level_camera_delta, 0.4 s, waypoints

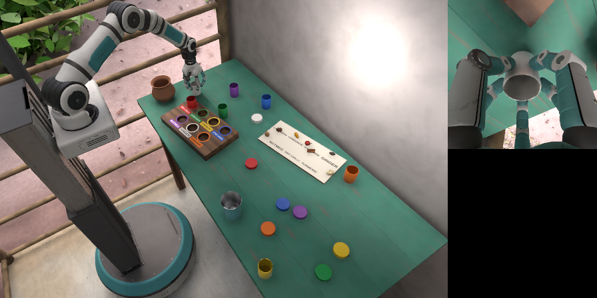R -246 1055 1360, 0 100 0, -48 0 88, 42, tips 0 -28 146, 27 -9 145, 17 24 146, -17 24 146, -29 -9 146. Base. Camera 1123, -6 76 65, 100 9 0

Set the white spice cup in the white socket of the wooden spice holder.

R500424465500500500485t500511495i487505494m491488494r509487494l515505493
